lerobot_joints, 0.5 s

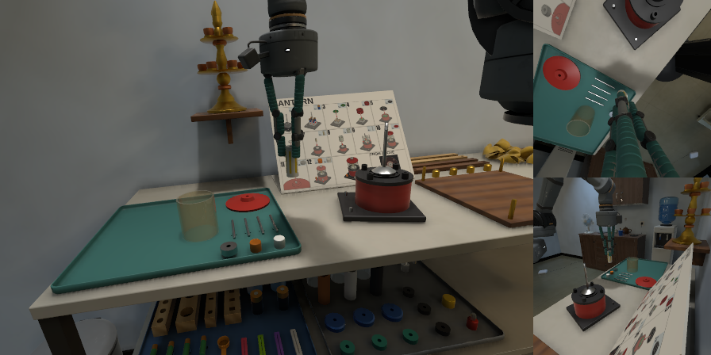R joints -36 70 28 97 -17 65 11, 502 -118 180, 1 1 -100, -89 -45 -1, 21. Torso joints 741. Base. Camera 254 328 286, 55 -78 -30, -83 -55 -7
{"j1.pos": -36.0, "j2.pos": 70.2, "j3.pos": 27.5, "j4.pos": 96.6, "j5.pos": -16.9, "j6.pos": 65.0, "j7.pos": 10.7, "grip.pos": 16, "t1.pos": 740.8, "forward.pos": 0.0, "left.pos": 0.0, "turn_left.pos": 0.0}

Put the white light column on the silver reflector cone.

{"j1.pos": -22.4, "j2.pos": 71.8, "j3.pos": 21.1, "j4.pos": 94.1, "j5.pos": -21.3, "j6.pos": 76.1, "j7.pos": -7.7, "grip.pos": 10, "t1.pos": 740.8, "forward.pos": 0.0, "left.pos": 0.0, "turn_left.pos": 0.0}
